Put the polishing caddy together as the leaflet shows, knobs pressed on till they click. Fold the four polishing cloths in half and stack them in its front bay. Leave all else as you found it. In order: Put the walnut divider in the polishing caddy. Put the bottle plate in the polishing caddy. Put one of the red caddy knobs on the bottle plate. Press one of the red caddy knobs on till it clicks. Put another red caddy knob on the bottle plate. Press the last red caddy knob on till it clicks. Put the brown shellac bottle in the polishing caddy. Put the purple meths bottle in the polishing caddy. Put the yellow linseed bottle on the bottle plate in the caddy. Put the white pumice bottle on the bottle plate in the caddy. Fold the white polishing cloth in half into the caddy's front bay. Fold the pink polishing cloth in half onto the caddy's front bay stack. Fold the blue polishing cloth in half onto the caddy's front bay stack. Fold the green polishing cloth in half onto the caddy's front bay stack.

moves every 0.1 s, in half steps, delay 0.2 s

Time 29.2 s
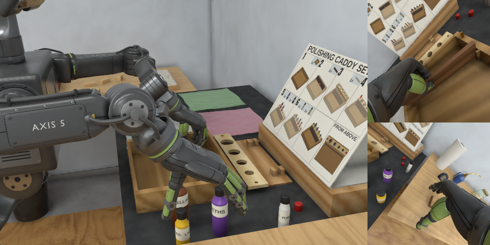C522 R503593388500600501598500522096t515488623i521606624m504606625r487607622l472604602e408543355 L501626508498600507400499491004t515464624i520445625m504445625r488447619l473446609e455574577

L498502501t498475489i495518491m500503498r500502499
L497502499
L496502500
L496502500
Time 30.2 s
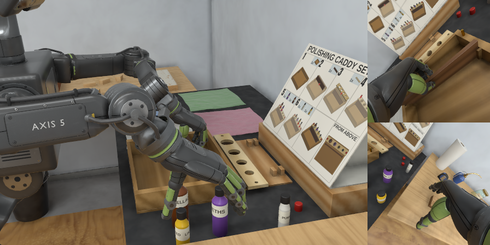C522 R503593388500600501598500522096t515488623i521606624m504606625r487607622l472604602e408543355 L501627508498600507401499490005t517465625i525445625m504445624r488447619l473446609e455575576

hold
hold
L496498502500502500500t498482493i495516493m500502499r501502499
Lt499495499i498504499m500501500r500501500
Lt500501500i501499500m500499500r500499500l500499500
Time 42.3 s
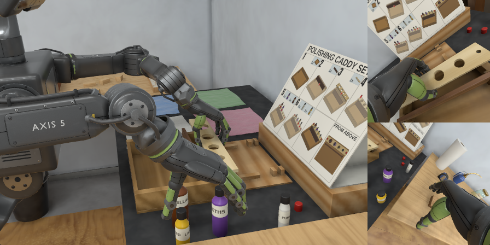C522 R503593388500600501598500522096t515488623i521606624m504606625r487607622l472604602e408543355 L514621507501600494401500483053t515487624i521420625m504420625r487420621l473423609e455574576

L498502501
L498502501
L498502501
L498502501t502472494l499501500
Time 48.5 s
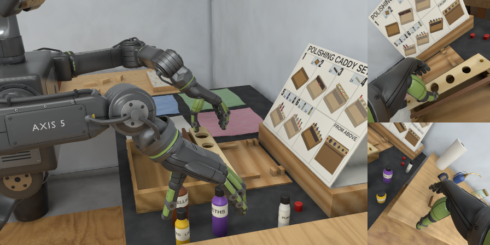C522 R503593388500600501598500522096t515488623i521606624m504606625r487607622l472604602e408543355 L512609515502600493402501482065t515493624i521413625m504413625r487413622l472410609e450568585

L465484570503500501500
L465484570503498501500
L465484570
L465484570503500501500
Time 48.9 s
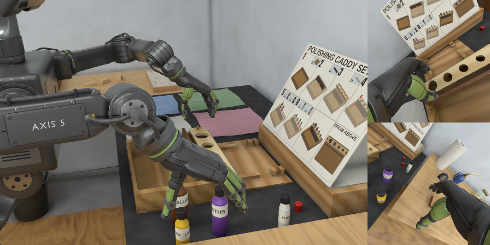C522 R503593388500600501598500522096t515488623i521606624m504606625r487607622l472604602e408543355 L505605530502600495402501482065t515493624i521413625m504413625r487413622l472410609e439566596

L465484570503500503500
L465484570
L465484570503498501500
L465484571
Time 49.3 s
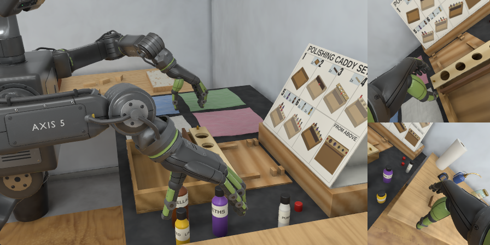C522 R503593388500600501598500522096t515488623i521606624m504606625r487607622l472604602e408543355 L497602545501600497402500481065t515493624i521413625m504413625r487413622l472410609e427565606

L465486571503500501500
L466488573
L468490572
L468490572501498502500
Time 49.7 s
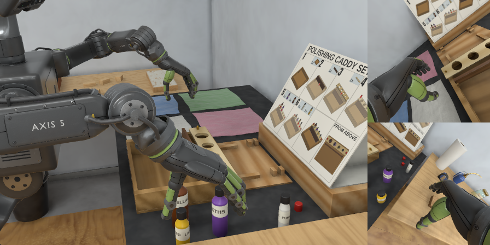C522 R503593388500600501598500522096t515488623i521606624m504606625r487607622l472604602e408543355 L490599560500600498402500481065t515493624i521413625m504413625r487413622l472410609e412565612

L469492574
L471494574
L472496571
L474498567
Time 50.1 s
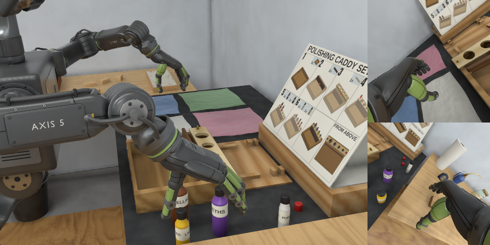C522 R503593388500600501598500522096t515488623i521606624m504606625r487607622l472604602e408543355 L484598575500600499402500480065t515493624i521413625m504413625r487413622l472410609e397566616

L477500562
L479500559
L483498551
L485498546
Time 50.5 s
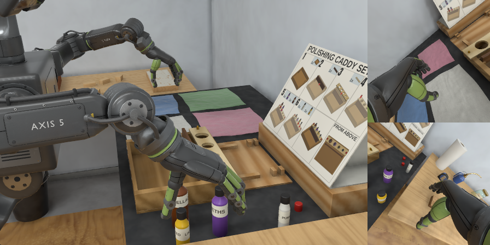C522 R502593388500600501598500522096t515488623i521606624m504606625r487607622l472604602e408543355 L478598589500600499402499480065t515493624i521413625m504413625r487413622l472410609e386567617

L486500539
L486500534
L490498528
L492498523
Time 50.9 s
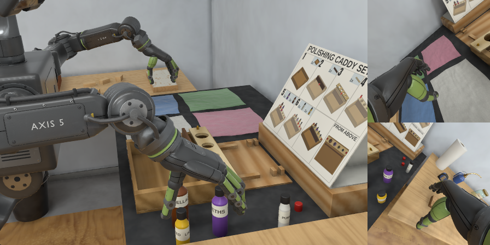C522 R502593388500600501598500522096t515488623i521606624m504606625r487607622l472604602e408543355 L475598599500600499402499480065t515493624i521413625m504413625r487413622l472410609e380567617

L494500518
L497500512
L498498505
L498498501502500499500
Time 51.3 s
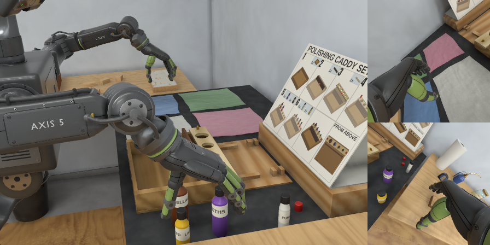C522 R502593388500600501598500522096t515488623i521606624m504606625r487607622l472604602e408543355 L474598603500600499402499480065t515493624i521413625m504413625r487413622l472410609e377567617

L500498500
hold
hold
hold
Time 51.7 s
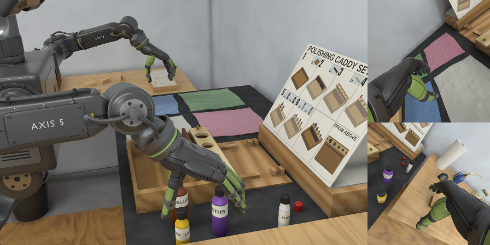C522 R502593388500600501598500522096t515488623i521606624m504606625r487607622l472604602e408543355 L473598604500600500402500480065t515493624i521413625m504413625r487413622l472410609e377567617

L502500499
hold
hold
L500500500
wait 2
Rm500499500
Ri498500500m500485500r500492501l500499501
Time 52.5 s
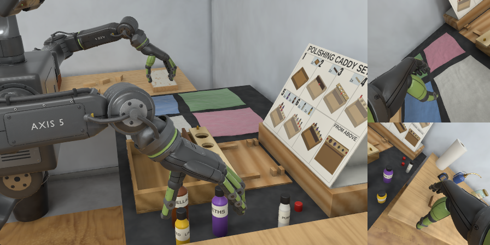C522 R502593388500600501598500522096t515488623i521606624m504606625r487607622l472604602e408543355 L474598604500600500402500480065t515493624i521413625m504413625r487413622l472410609e377567617

Ri496500500m500453485r500462496l502480507
Ri495500500m501445465r502437471l505448498
Rm502460453r502448450l507438471
Ri498500500m502483465r502475452l505460452
Rr501496474l502487464
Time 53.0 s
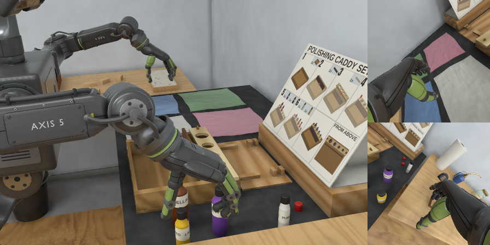C522 R502593388500600501598500522076t515488623i517605624m505553600r488552605l475564607e408543355 L474598604500600500402500480065t515493624i521413625m504413625r487413622l472410609e377567617

Rl500501483
hold
Rr500500498l500501497
Re502518495
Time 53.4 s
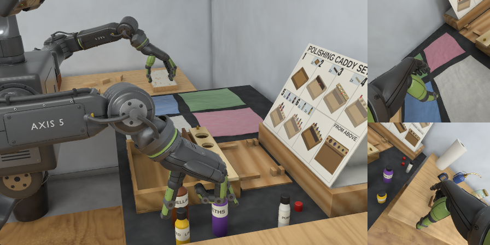C522 R502593388500600501598500522072t515488623i515605624m506543575r490540567l478539562e408543355 L474598604500600500402500480065t515493624i521413625m504413625r487413622l472410609e377567617

Re502530490
Rt500503501i500497501e505530491
R503500503t500512501i500489501
R506500508i500489501
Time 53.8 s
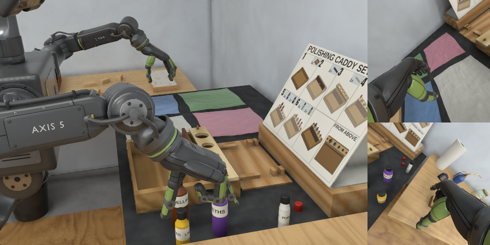C522 R502593388500600501598500522072t515488623i515605624m506543575r490540566l478539560e409548354 L474598604500600500402500480065t515493624i521413625m504413625r487413622l472410609e377567617

R510500513498500501500t500512500i500487500 L500500500
R515500520497500499500t500511500i500487500
R522502525497500499500t500513500i500487500
R525502528496500500500t500513500i500487500
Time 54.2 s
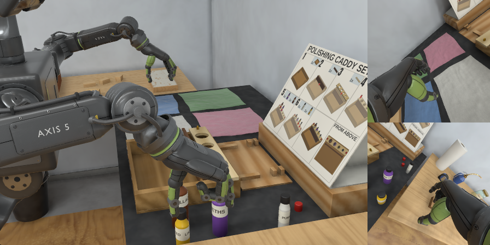C522 R504593390500600500598500522050t515502624i515590625m506543575r490540566l478539560e412550353 L474598604500600500402500480065t515493624i521413625m504413625r487413622l472410609e377567617

R532504534496500500500t500511500i500488500
R535504542496500500500t500510500i500495500
R539504544495502498500t500508500i500496500
R542504547493502499500t500506499i500490499m500500499l501500499e601608527
